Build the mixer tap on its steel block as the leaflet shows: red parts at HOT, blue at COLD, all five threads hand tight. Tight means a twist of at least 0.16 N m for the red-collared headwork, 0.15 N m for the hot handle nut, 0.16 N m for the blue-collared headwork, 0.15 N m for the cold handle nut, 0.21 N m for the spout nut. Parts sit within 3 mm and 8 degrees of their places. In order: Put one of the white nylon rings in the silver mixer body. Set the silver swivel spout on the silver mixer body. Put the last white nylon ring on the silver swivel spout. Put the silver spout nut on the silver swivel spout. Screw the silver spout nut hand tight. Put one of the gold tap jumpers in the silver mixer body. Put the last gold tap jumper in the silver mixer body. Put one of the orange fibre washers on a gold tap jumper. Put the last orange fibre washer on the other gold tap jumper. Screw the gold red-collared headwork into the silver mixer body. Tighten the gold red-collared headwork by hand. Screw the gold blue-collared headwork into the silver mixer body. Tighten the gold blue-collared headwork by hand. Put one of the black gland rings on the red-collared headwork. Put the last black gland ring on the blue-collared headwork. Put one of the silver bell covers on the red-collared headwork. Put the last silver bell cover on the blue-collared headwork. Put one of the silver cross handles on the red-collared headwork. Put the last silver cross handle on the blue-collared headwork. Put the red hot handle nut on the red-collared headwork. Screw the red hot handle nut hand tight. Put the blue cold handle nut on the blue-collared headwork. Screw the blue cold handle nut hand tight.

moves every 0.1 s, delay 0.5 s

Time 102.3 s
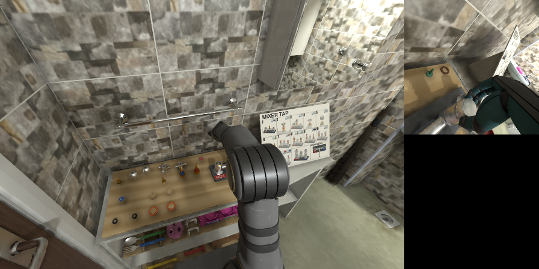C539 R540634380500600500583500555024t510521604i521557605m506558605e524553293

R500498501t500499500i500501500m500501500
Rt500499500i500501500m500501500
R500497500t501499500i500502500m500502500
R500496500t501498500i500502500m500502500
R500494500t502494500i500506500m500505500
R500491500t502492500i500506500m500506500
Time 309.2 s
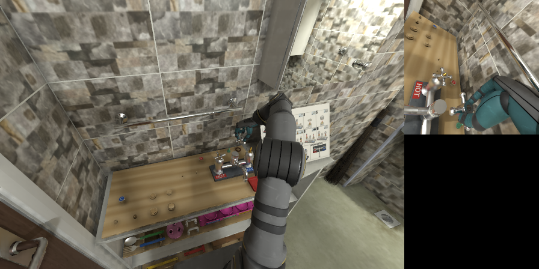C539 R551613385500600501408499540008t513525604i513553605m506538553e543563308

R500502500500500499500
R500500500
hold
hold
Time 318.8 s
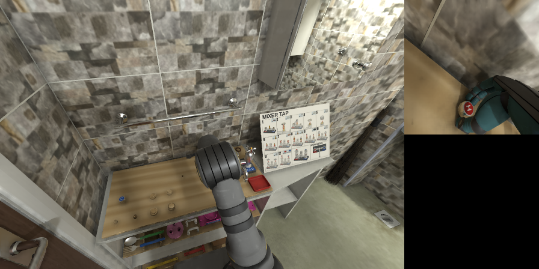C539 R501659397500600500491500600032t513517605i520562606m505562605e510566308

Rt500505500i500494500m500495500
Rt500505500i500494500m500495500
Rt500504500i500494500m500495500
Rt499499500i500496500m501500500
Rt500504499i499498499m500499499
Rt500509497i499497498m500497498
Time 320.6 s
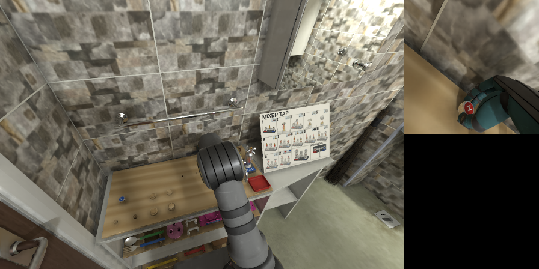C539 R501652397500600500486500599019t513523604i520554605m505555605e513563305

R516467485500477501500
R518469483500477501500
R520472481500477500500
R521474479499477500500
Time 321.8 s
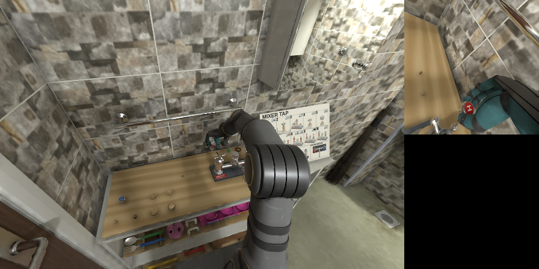C539 R517622380500600500420500559018t513523604i520554605m505555605e533553293

hold
hold
hold
hold
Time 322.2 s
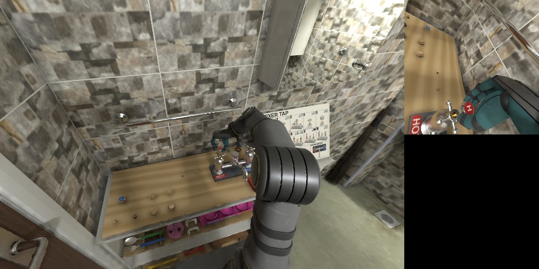C539 R522621376500600500413500550018t513523604i520554605m505555605e534552291

hold
R500502500
R500504500
R500506500
R500505500
R499503500
hold
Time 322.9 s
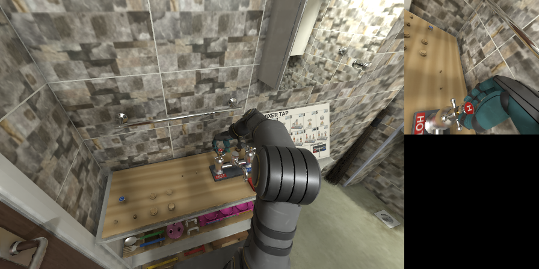C539 R522622375500600500413501550018t513523604i520554605m505555605e535552291

R500500500
R501500500
R502501501
hold
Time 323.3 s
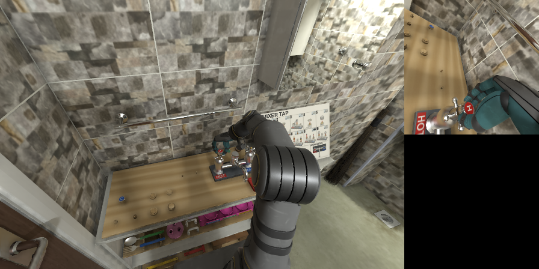C539 R522624375500600500413501550018t513523604i520554605m505555605e535552292

hold
R500500501
R499501501
hold
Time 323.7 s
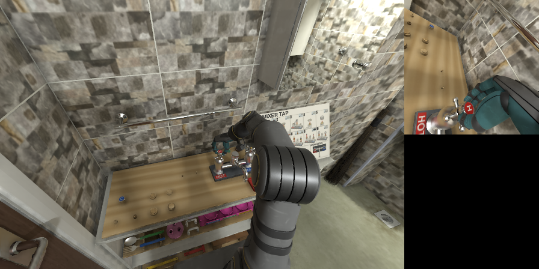C539 R522624375500600500413501550018t513523604i520554605m505555605e535552292

R499501500
hold
hold
R501501500
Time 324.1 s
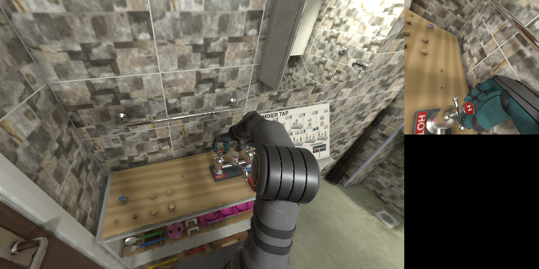C539 R522624375500600500413501550018t513523604i520554605m505555605e535553292

R501503500
Rt502510498i499495499
hold
R501501500
hold
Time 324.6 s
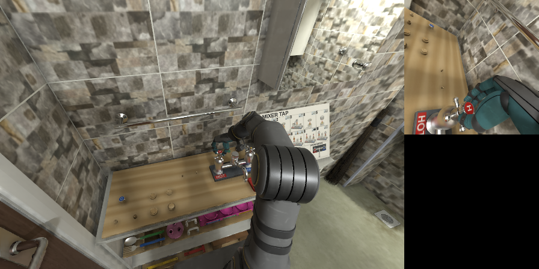C539 R522625375500600500413501550018t513523604i520554605m505555605e535553292

hold
R500500500500513500500
R500500500500528500500
R500500500500545500500
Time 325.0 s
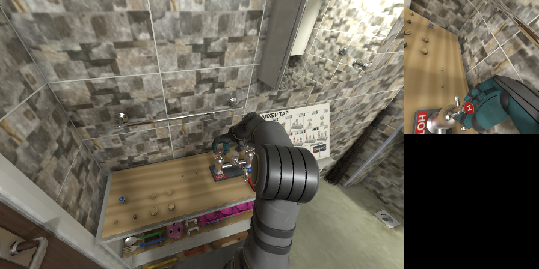C539 R522626375500600500413500550018t514524604i520555606m505555605e535553292

R500501500500554500500
R500501500500555500500
R500500500501550500500
R500500500501545500500
R500500501501537500500
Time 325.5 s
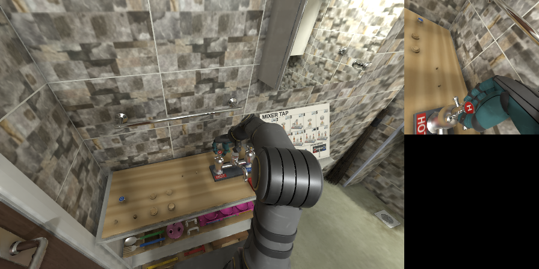C539 R522626375500600499434501575018t513524604i520555606m505555605e533551287

R500500501501524500500
R500500501
hold
hold
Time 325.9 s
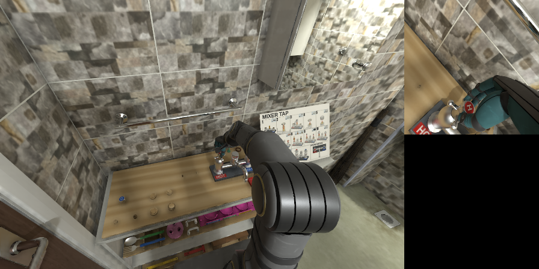C539 R522626375500600499485501599018t514524604i520555606m505556605e531549278

hold
Rt501507498i499495499m500496499
R500500502t500503500i500498500m500498500
R500500503t500499500i500501500m500501500
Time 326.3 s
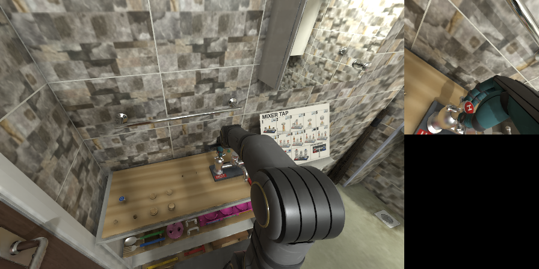C539 R522626375500600500500500600018t514524604i520555606m505555605e531549277

R499500505t500499500i500502500
R497500507t500499500i500503500m500503500
R494500509t501499500i500503500m500503500
R489500510t501499499i500505500m500505500
R484500509t501500499m500503500
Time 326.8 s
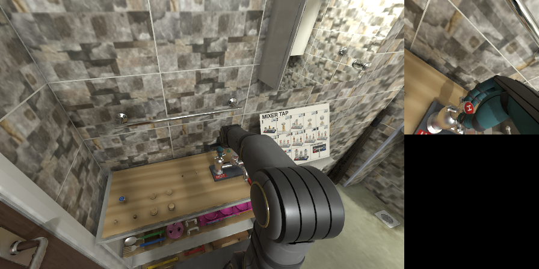C539 R522626376500600500500500600020t513522605i520555606m505555605e530549278

R483500499
R485500488t500504499
R493499479t500501500
R502500478
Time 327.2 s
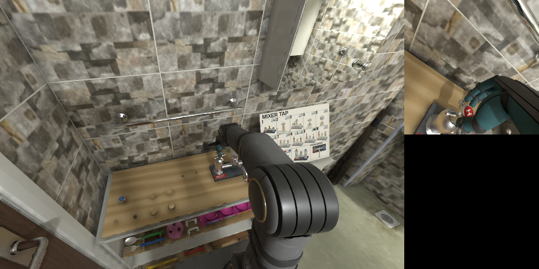C539 R520626378500600499500501600031t512515605i520558606m505559605e530549280

R511500487
R518500498500500500500
R521500503
R525500503
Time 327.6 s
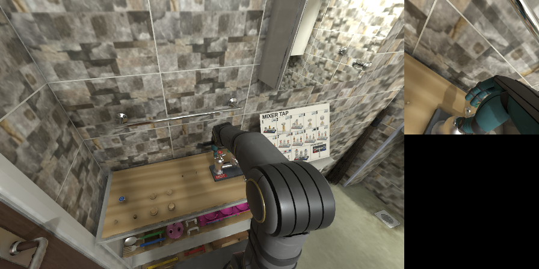C539 R515626375500600500500500600030t513518604i520561606m506561605e530549278

R526501498
R524500496m499494499
R521500503i499496499m499495499
R515500513i498493499m500499500
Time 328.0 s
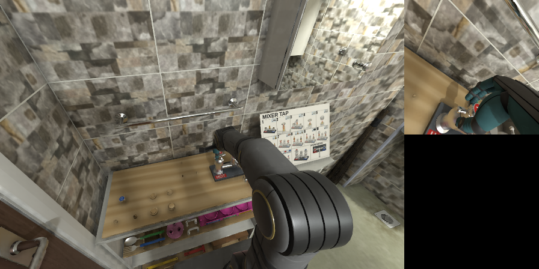C539 R519625373500600500499500600033t513517604i520561606m507565606e531548275

R505500522i499493498m500501500
R496501524i500498500
R488500514i500501500
R483500503
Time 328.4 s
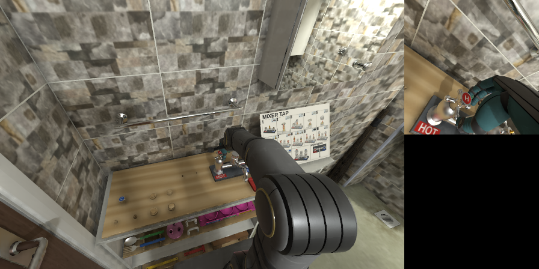C539 R527626372500600500500500600033t513517604i521565606m505560605e531548274

R481500497
R480500498
R479500502
R478500504t505504500
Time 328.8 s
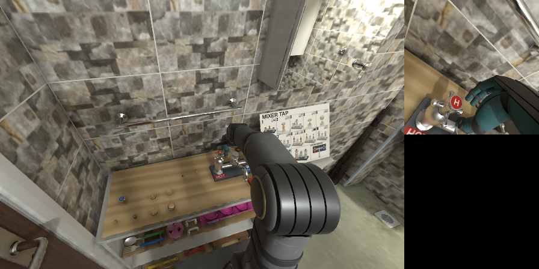C539 R527626379500600500500500600030t513517604i520560605m505561605e531549280

R481500498t506507500
R485500488t504508500
R493499479t501502500
R502500477t499499500
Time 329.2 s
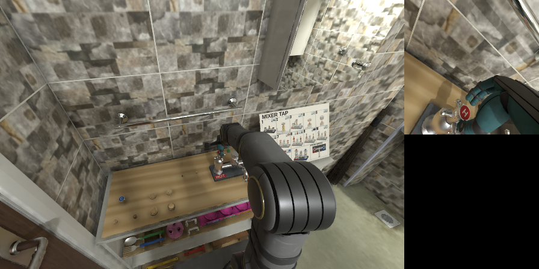C539 R520626378500600500500500600036t509512604i520561605m505561605e530549280

R511500486
R518500497
R521500504
R525500504t499500500
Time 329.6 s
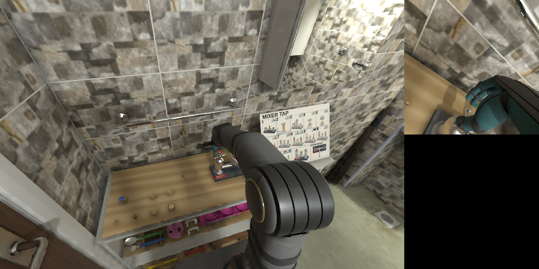C539 R515626375500600500500500600029t515519605i520561605m505561605e530549278

R526500499m499495499
R524500496m499494499
R521501503i499496500m499495499
R516501513i499493500m500499500
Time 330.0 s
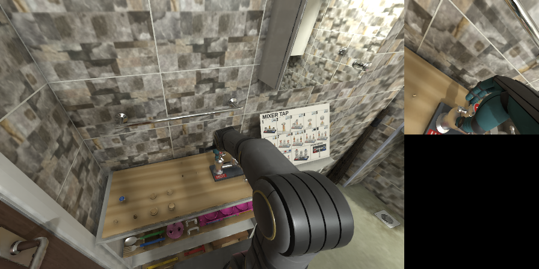C539 R520626373500600500499500600033t513517605i520561605m506566606e531548275

R506500522i500493500
R496500523i500499500m500502501
R487500514
R483500503m500501500
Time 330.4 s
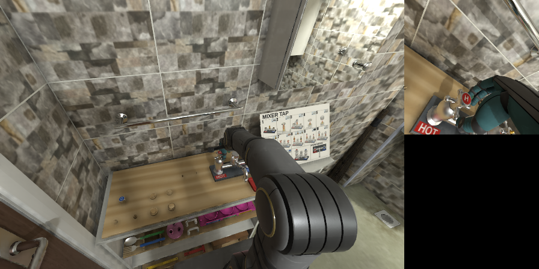C539 R527626373500600500500500600031t513517605i520563605m505560605e532548274

R481500498
R480499498
R479500502t504501500
R479500505t506504500
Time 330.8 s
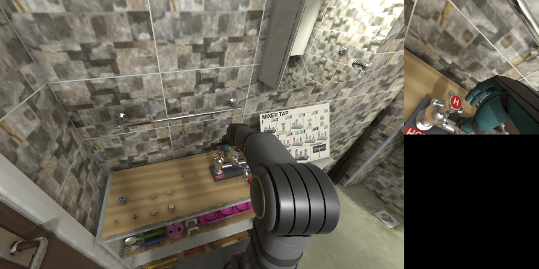C539 R526626379500600500500500600030t513517605i520560605m505561606e530549280

R485500506t507507500
Rt505508499
Rt501503500
Rt499500500
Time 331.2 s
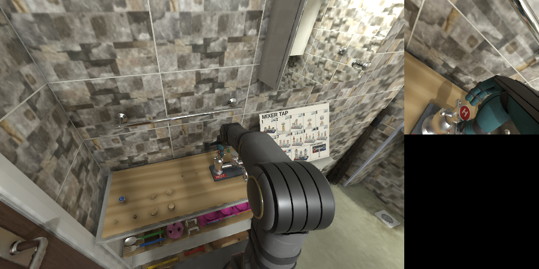C539 R520626378500600500500500600036t509512605i520561605m505561605e529549280

Rt498499500
Rt498499500
Rt499499500
hold
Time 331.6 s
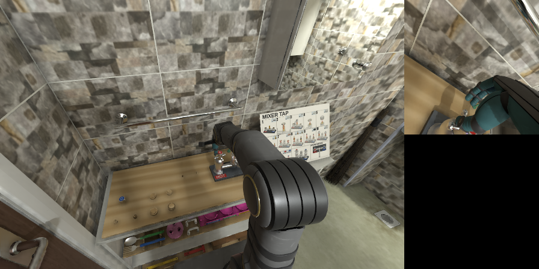C539 R517626379500600500500500600030t514518604i520561605m505561605e529549281

hold
R501500501
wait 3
R496500492
R493500483
R495500476
R502500477
R511500487
R518500498
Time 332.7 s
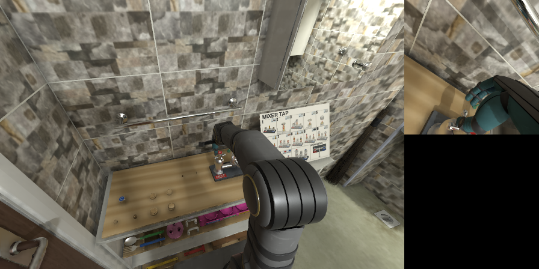C539 R517626379500600500500500600030t513518604i520561605m505561605e529549281

R522500504
R525500503
R525500498m499495499
R524500496m499494499
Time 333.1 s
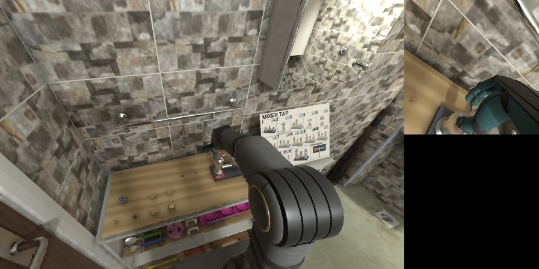C539 R516626373500600500500500600030t513518604i520561605m505561605e530548275

R521500503
R516500514i499493499m500499500
R505500522i499494499m500501500
R495501523i500499500
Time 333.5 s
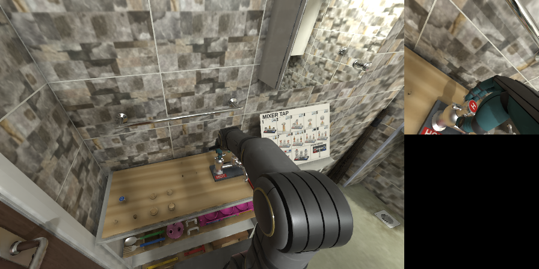C539 R523626373500600500500500600033t513518604i521565606m506563605e531548275

R487500514
R483500503
R482499498i500501500
R481499498
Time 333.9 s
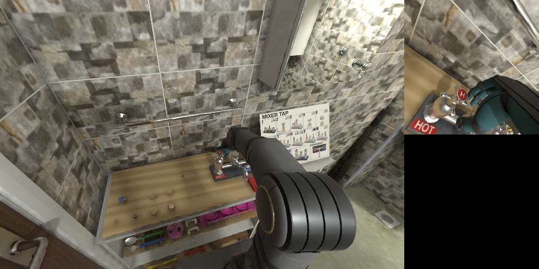C539 R528626375500600500500500600030t513518604i520561605m505560605e531549278

R479500502
R478500504t506503500
R480500497t507506500
R485500488t505508499
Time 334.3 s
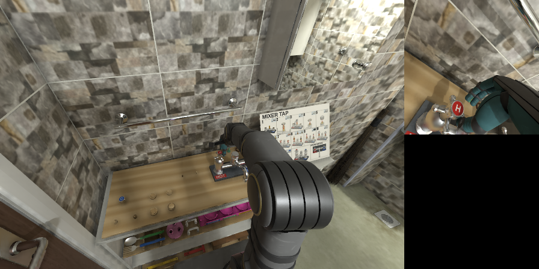C539 R524626378500600500500500600031t510517604i520561605m505561605e530549280

R493500479t501503500
R502500477t499500500
R511500487t498499500
R518500498
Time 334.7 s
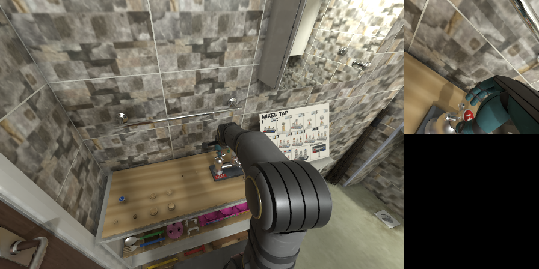C539 R518626379500600500500500600035t512514605i520561605m505561605e529549281

R522500504
R525500503
R526500498m499495499
R524500496m499494499
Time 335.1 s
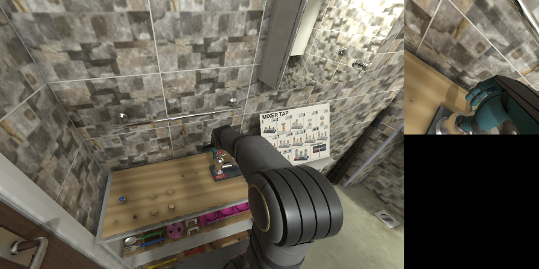C539 R516626373500600500500500600030t514518604i520561605m505561605e531548275

R521501503i499495499
R515501514i499493499m500499500
R505500522m500501500
R495500523i500499500
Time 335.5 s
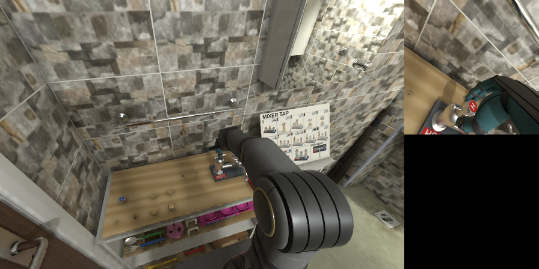C539 R522626373500600500500500600033t513518604i520564606m506564606e531548275

R488500514i500501500
R483500503
R482500498
R480499498
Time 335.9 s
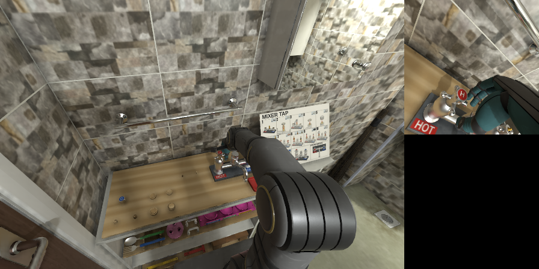C539 R528626375500600500500500600030t513518604i520560605m505560605e531549278

R479500502
R478500504t506503500
R480500497t507506500
R484500488t505508500
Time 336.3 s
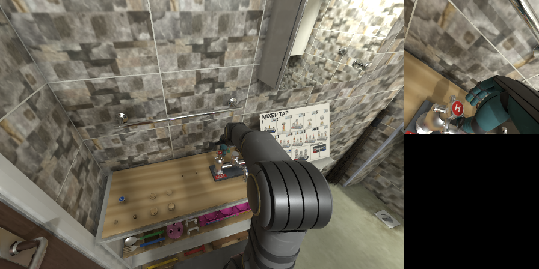C539 R524626378500600500500500600031t510517604i520561605m505561605e530549280

R493500479t501503500
R503500477t499500500
R512500487t498499500
R518500498
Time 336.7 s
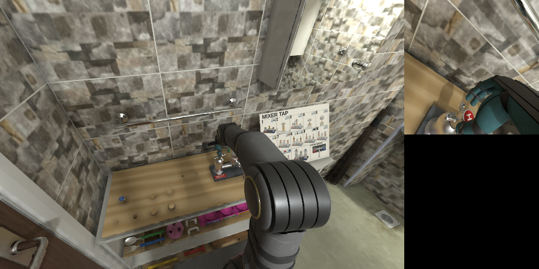C539 R517626379500600500500500600033t513515604i520561605m505561605e528549281

R521500504
R524500503
R518500501m499495499
R511500500m500494499
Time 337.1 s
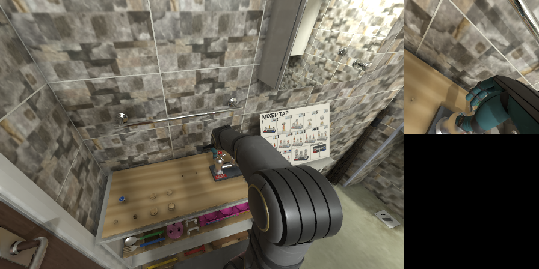C539 R516626373500600500500500600030t514518604i520561605m505561605e531548275

hold
Ri499495500m500497500
Ri499494500
Rm500499500
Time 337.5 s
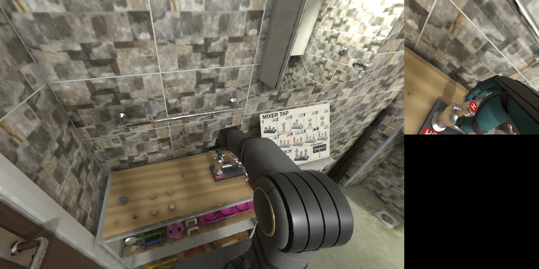C539 R523626373500600500500500600033t513518604i521564605m505563605e531548275

R505500498i499493499m500501500
R512501495i499492499m500502500
R516501499
R517501508i498490499
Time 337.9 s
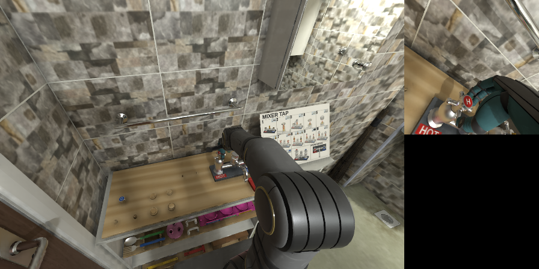C539 R524626373500600500500500600032t513518604i521565606m505559605e531548275

R509500518
R500500524i500498500
R491500519i501504500
R485500508
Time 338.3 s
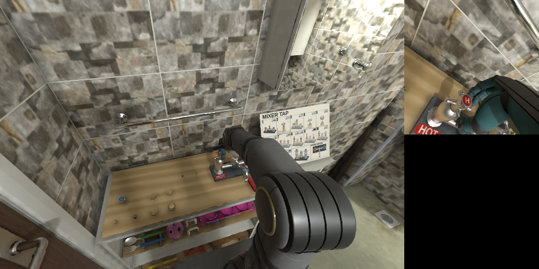C539 R526626372500600500500500600032t513518604i521565606m505560605e532548274

R482500500
R481499497i500502500
R479500500
R478500504t505502500
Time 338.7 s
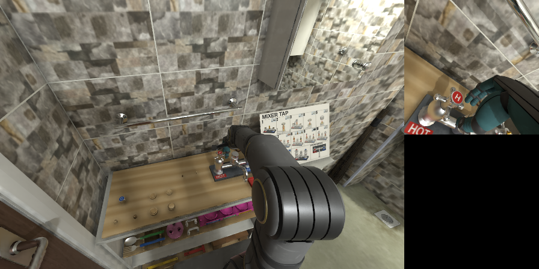C539 R527626378500600500500500600029t513518604i519557605m505561605e530549280

R479500501t507505500
R482500493t506508500
R489500483
R498499477t499501500
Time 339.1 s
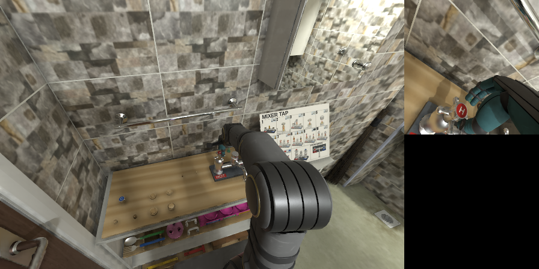C539 R523626378500600500500500600033t508515604i520561605m505561605e529549280

R507499481
R515500492
R520500502t499499500
R523501504
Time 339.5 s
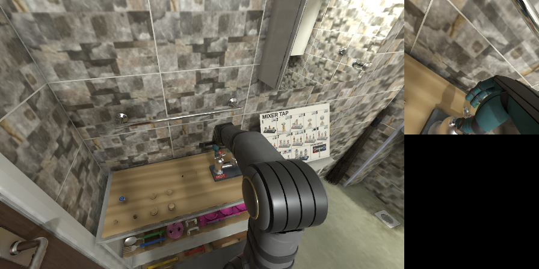C539 R516626376500600500500500600030t515518605i520561605m505561605e529549279

R526501501m499496499
R525500496m499494499
R523500499m499495499
R519500508i499494500m500498500
